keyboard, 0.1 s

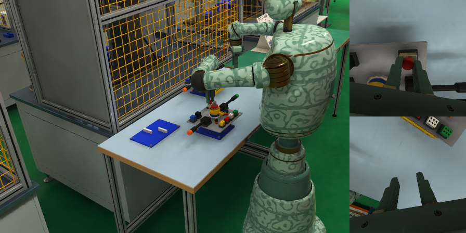R 298 779 1985, -1 100 1, -9 -1 100, 32. L 129 867 1714, 0 100 1, 80 -1 60, 20. Base. Camera 990, -3 49 87, 100 7 0

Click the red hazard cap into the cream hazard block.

L> x20
